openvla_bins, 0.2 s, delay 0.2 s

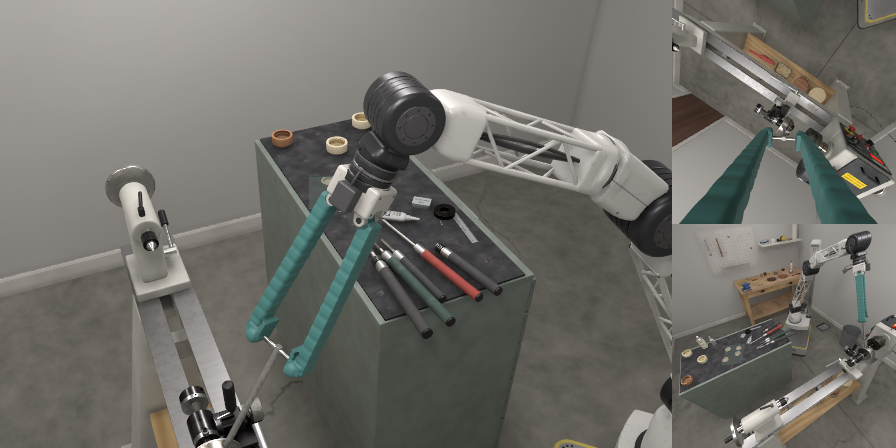R -86 188 1069, -43 82 38, 73 56 -39, 59. Camera 1262, -1 -80 -60

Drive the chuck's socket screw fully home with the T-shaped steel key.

128 128 128 128 128 128 67
